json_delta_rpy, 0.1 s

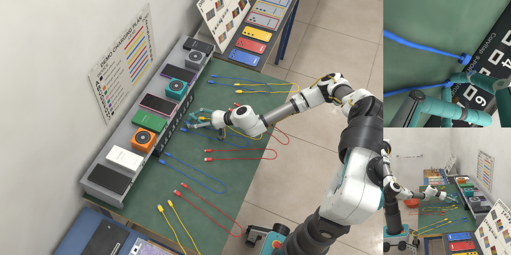R 659 -261 6, 84 11 -54, 53 7 84, 39, tips 0 53 154, 11 5 201, -11 5 201. Base. Camera 223 572 1385, 25 -49 -83, -90 -44 -1

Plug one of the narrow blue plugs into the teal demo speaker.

{"arm": {"position": {"x": -1.3, "y": 7.4, "z": 3.2}, "rotation": {"roll": 0.0, "pitch": 0.1, "yaw": 0.5}, "grip": 0.21}}
